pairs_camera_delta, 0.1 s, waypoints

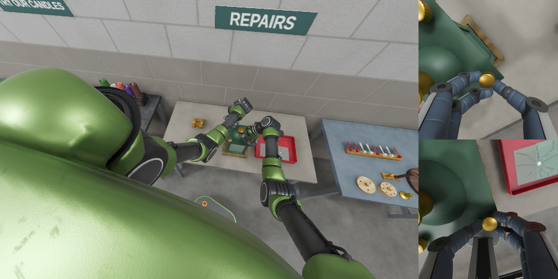R 260 19 921, 7 51 86, 93 29 -24, 12, tips 0 -16 144, 12 15 146, -12 12 145. L 164 -112 991, 5 53 85, -54 -70 47, 5, tips 0 14 143, 12 -18 147, -12 1 140. Base. Camera 1018, 0 -48 -88

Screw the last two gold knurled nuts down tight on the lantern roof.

R: position x=+2 y=+0 z=+0 rotation rx=+0.6 ry=+15.7 rz=+29.0 grip=-12 thumb thumb_x=+0 thumb_y=+26 thumb_z=-14 index index_x=+0 index_y=-20 index_z=-9 middle middle_x=+0 middle_y=-19 middle_z=-9 | L: position x=-4 y=+4 z=-2 rotation rx=+0.7 ry=+16.4 rz=+31.7 grip=-5 thumb thumb_x=+0 thumb_y=-18 thumb_z=-9 index index_x=+0 index_y=+30 index_z=-15 middle middle_x=+0 middle_y=-10 middle_z=+4 | base forward=+0 left=+0 turn_left=+0.0
